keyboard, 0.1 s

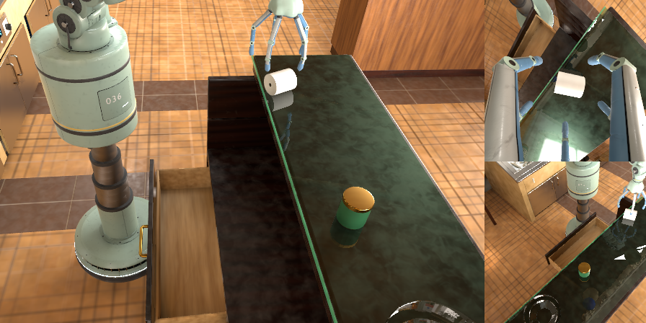R 155 602 1106, 0 100 0, 99 0 -15, 151, tips 0 -82 192, 77 -25 191, 48 66 191, -48 66 191, -77 -25 191. Camera 1885, 5 69 72, 100 -7 0

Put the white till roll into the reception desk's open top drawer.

> f8 x8 thumb 0 5 0 index -4 1 0 middle -2 -3 0 ring 2 -3 0 little 4 1 0
